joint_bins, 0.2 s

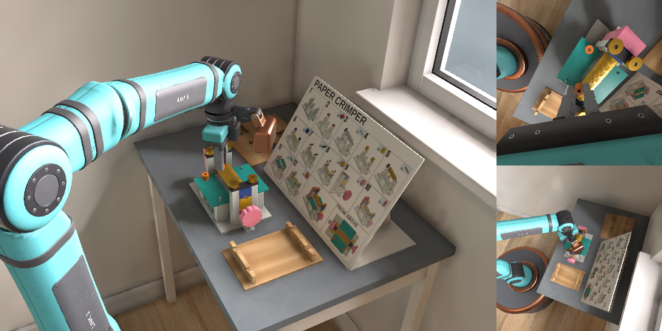R joints -21 -11 117 0 73 79, 505 172 158, 0 1 -100, 85 53 1, 16. Camera -136 -617 903, 54 59 -60, 73 -68 0

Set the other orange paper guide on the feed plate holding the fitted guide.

132 124 142 128 119 131 0
